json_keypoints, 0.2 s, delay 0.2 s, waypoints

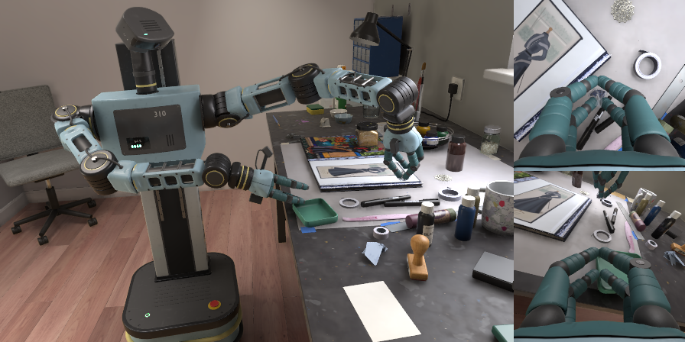R 417 389 38, 11 93 -36, 96 0 29, 0, tips 19 -8 130, 19 7 130, -19 8 131, -19 -8 130. L 417 668 71, -23 30 -93, 79 61 0, 0, tips 19 3 132, 19 -8 133, -19 -9 133, -19 8 133. Camera 1258 179 457, -92 11 -38, 15 99 -7
{"right": {"points": [403.0, 277.7, 80.9, 407.0, 389.0, 35.2, 426.1, 388.9, 41.0], "thumb": [18.6, -7.6, 130.5], "index": [18.6, 6.6, 130.2], "middle": [-18.6, 8.1, 130.7], "ring": [-18.6, -7.9, 130.4]}, "left": {"points": [444.5, 632.9, 182.2, 425.4, 674.5, 70.8, 409.6, 662.2, 70.8], "thumb": [18.6, 3.5, 132.2], "index": [18.6, -8.0, 132.6], "middle": [-18.6, -9.1, 133.1], "ring": [-18.6, 8.4, 132.8]}}

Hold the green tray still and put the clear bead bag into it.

{"right": {"points": [403.7, 277.4, 81.6, 406.7, 388.5, 35.4, 425.9, 388.6, 41.2], "thumb": [18.6, -7.1, 130.1], "index": [18.6, 5.9, 129.8], "middle": [-18.6, 5.5, 130.0], "ring": [-18.6, -6.1, 129.9]}, "left": {"points": [449.4, 606.4, 186.9, 429.9, 647.5, 75.4, 414.2, 635.2, 75.4], "thumb": [18.6, -3.8, 129.0], "index": [18.6, 1.9, 128.2], "middle": [-18.6, 1.4, 128.2], "ring": [-18.6, -1.8, 128.4]}}
